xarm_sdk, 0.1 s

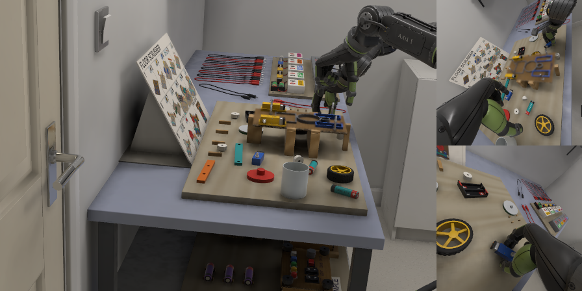R 444 -220 860, -1 -1 -100, 59 -81 0, 33, tips 15 22 125, 24 68 126, 6 70 125, -10 40 66, -21 39 59. L 456 205 1045, -1 0 -100, -70 71 0, 50, tips 15 -3 124, 15 -91 125, 6 -44 74, -10 -41 66, -22 -39 60. Base. Camera 598 1779 1453, 8 -94 -34, -99 -10 6
right.set_servo_cartesian([444.1, -220.3, 859.9, 180.0, 0.6, 36.2])
right.set_gripper_position(290)
right.move_thumb(15.0, 21.6, 124.6)
right.move_index(23.5, 68.5, 125.7)
right.move_middle(6.3, 70.2, 125.4)
right.move_ring(-9.9, 40.1, 65.9)
right.move_little(-20.9, 39.5, 59.4)
left.set_servo_cartesian([456.0, 204.9, 1045.0, 179.8, -0.2, -135.3])
left.set_gripper_position(441)
left.move_thumb(15.2, -2.5, 124.4)
left.move_index(14.7, -91.0, 125.3)
left.move_middle(6.3, -43.6, 73.8)
left.move_ring(-10.2, -40.6, 65.7)
left.move_little(-21.7, -39.0, 59.7)
base.move(0.0, 0.0, 0.0)

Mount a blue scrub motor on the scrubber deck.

right.set_servo_cartesian([444.2, -220.3, 858.0, 180.0, 0.6, 36.2])
right.set_gripper_position(206)
right.move_thumb(15.0, 26.6, 124.6)
right.move_index(23.6, 62.4, 125.7)
right.move_middle(6.3, 65.2, 125.4)
right.move_ring(-9.9, 40.2, 65.6)
right.move_little(-20.6, 39.5, 59.4)
left.set_servo_cartesian([456.2, 205.0, 1045.1, 179.8, -0.2, -135.2])
left.set_gripper_position(442)
left.move_index(14.8, -91.6, 125.3)
left.move_middle(6.3, -43.7, 73.6)
left.move_ring(-10.3, -40.6, 65.1)
left.move_little(-21.4, -38.9, 59.7)
